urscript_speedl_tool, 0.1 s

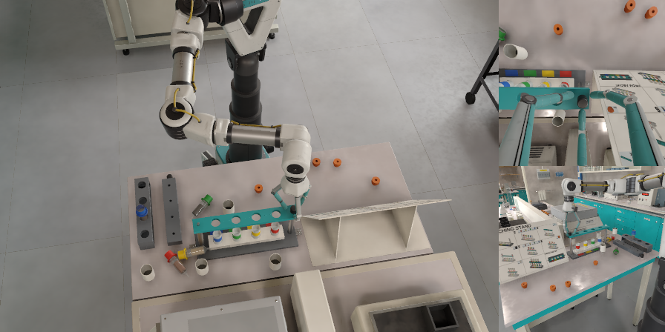R 153 1447 804, 5 100 1, 94 -4 -33, 38, tips 0 -25 199, 22 13 200, -22 13 199. Base. Camera 1624, 1 83 56, 100 -1 0

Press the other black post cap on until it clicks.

speedl(in_tool([0.010, -0.010, -0.098, 0.00, 0.01, -0.04]), a=5)
rq_move(200)
set_thumb([0.000, 0.000, 0.000])
set_index([0.000, 0.000, 0.000])
set_middle([0.002, -0.005, 0.011])
set_base([0.000, 0.000, 0.00])
